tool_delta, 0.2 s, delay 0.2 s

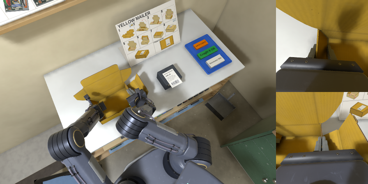R -86 1018 452, -48 49 72, 83 0 56, 2. L -293 1046 356, -23 87 44, 88 -1 48, 34. Base. Camera 1078, -3 92 40, 100 3 0

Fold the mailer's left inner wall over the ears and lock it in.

R490498503501497499498 L499490508504501502483 B500500500
